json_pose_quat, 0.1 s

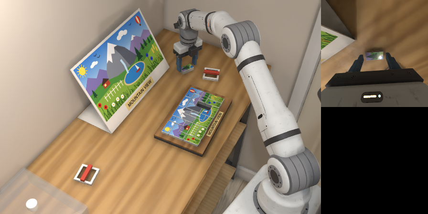R 674 -316 30, 0 0 -100, -27 -96 0, 67. Base. Camera -88 724 1136, 45 -52 -73, -75 -66 0
{"arm": {"position": [0.674, -0.316, 0.030], "rotation": [0.001, -0.991, 0.137, 0.001], "gripper": 0.067}, "base": [0.000, 0.000, 0.000]}

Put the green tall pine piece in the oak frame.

{"arm": {"position": [0.675, -0.316, 0.024]}}
